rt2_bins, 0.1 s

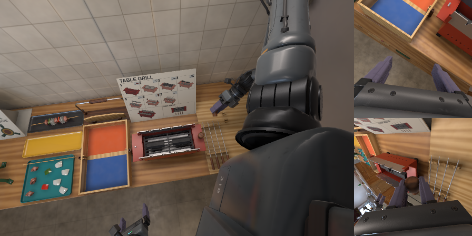R 114 -427 208, 41 50 -76, -61 -47 -64, 30. L 295 148 181, 40 -37 -84, -61 -79 6, 94. Base. Head -69 69. Camera 180 -52 933, 13 -34 -93, -93 -36 0

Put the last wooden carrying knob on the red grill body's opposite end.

0 142 140 129 122 117 137 255 128 128 128 128 128 128 0 128 128 128 128 128
